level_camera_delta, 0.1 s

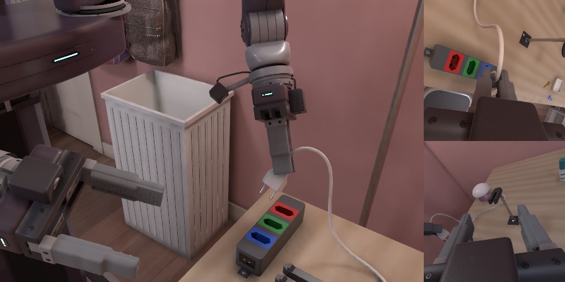R -71 267 271, 96 24 -14, -20 27 -94, 68. L 111 354 489, 12 80 -59, -35 -52 -78, 13. Camera 506, 0 53 85, 100 0 0

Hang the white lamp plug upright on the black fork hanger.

R504499500504496496500 L494491490490497517487
